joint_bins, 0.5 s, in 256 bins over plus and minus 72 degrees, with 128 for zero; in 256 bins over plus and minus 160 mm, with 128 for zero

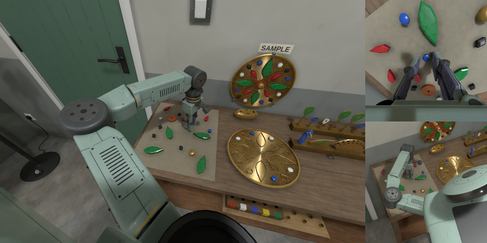R joints -74 103 89 103 77 88 78, 688 190 820, 0 0 -100, -96 27 0, 30. Torso joints 572. Base. Camera 231 33 1305, 65 29 -70, 41 -91 0

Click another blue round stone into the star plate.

128 126 130 129 130 126 128 63 128 128 128 128
